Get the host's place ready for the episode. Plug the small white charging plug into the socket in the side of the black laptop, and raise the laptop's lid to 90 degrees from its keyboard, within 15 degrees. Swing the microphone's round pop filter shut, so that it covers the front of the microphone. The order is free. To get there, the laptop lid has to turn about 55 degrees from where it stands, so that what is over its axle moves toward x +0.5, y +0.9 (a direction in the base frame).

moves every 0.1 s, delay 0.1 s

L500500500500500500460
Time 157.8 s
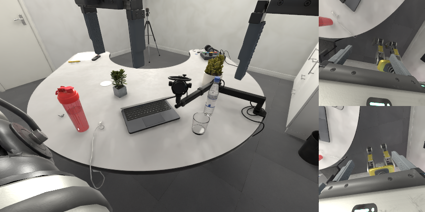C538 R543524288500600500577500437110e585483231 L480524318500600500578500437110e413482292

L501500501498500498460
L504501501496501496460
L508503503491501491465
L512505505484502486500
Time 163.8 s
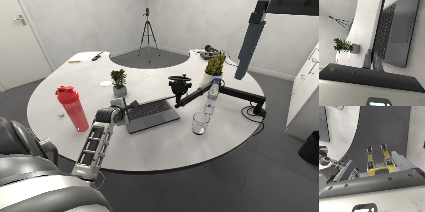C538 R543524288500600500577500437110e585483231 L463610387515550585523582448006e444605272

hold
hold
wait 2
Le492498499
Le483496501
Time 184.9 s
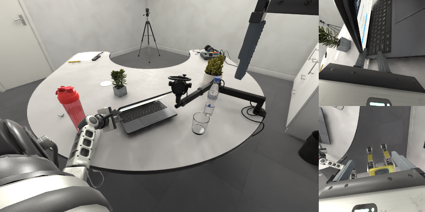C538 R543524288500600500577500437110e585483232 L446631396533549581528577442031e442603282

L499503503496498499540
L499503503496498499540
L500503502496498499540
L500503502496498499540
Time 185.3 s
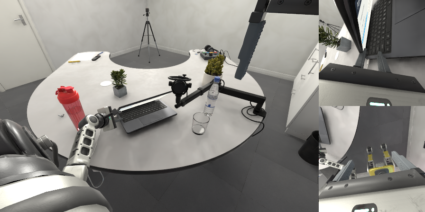C538 R543524288500600500577500437110e585483232 L446631397533549581528576442031e442603282

L500503502496498499540
L500503502496498499540
L500503501496498499540
L500503501496498499540
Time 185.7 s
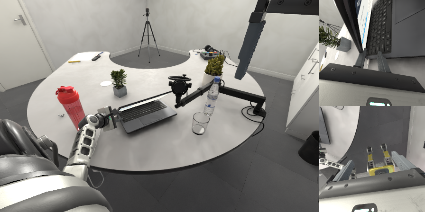C538 R543524288500600500577500437110e585483232 L446631397533549581528576442031e442603282

L500503501496498499540
L500503501496498499540
L500503501496498499540
L500503501496498499540
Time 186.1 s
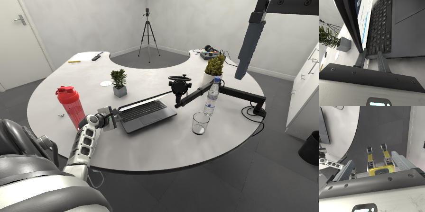C538 R543524288500600500577500437110e585483232 L446631397533549581528576442031e442603282

L500503501496498499540
L500503501496498499540
L500503501496498499540
L500503501496498499540
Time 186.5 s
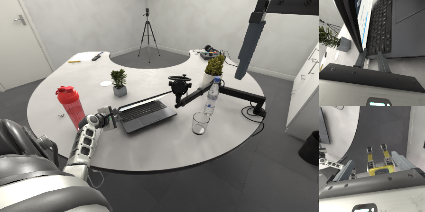C538 R543524288500600500577500437110e585483232 L446631397533549581528576442032e442603282

L500503501496498499540
L500503501496498499540
L500503501496498499540
L500503501496498499540
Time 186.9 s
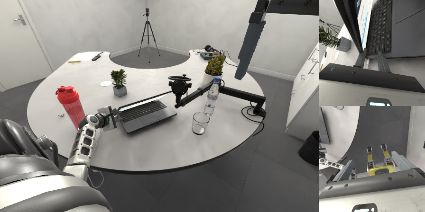C538 R543524288500600500577500437110e585483232 L446631397533549581528576442032e442603282

L500503501496498499540
L500503501496498499540
L500503501496498499540
L500503501496498499540
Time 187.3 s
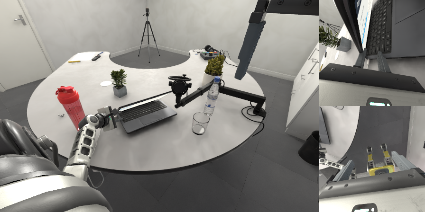C538 R543524288500600500577500437110e585483232 L446631397533549581528576442032e442603282

L500503501496498499540
L500503501496498499540
L500503501496498499540
L500503501496498499540
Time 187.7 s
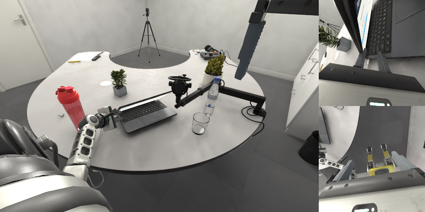C538 R543524288500600500577500437110e585483232 L446631397533549581528576442032e442603282

L500503501496498499540
L500503501496498499540
L500503501496498499540
L500503501496498499540
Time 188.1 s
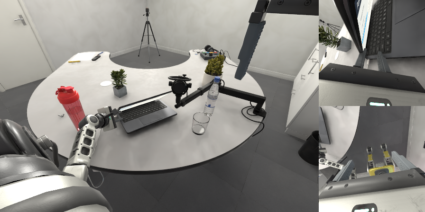C538 R543524288500600500577500437110e585483232 L446631397533549581528576442032e442603282

L500503501496498499540
L500503501496498499540
L500503501496498499540
L500503501496498499540
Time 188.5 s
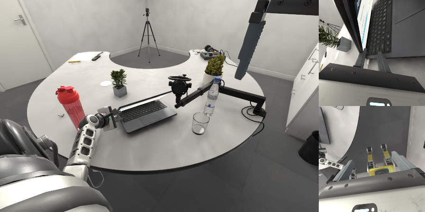C538 R543524288500600500577500437110e585483232 L446631397533549581528576442032e442603282

L500503501496498499540
L500503501496498499540
L500503501496498499540
L500503501496498499540
